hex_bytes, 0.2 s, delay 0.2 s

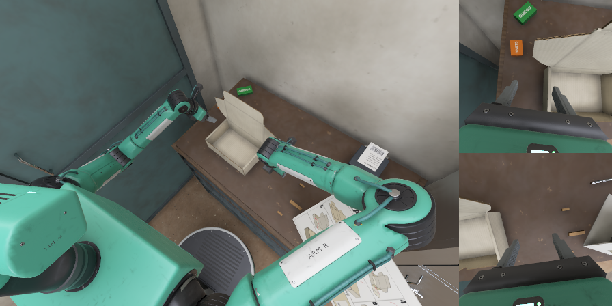R 70 849 348, 12 99 12, 74 -1 -68, 70. L -218 841 636, 36 89 30, 65 -1 -76, 73. Base. Camera 1004, -12 88 45, 99 14 0

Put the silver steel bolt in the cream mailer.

9729B98497FB7487E15C37FD7F8801800800800554800800800
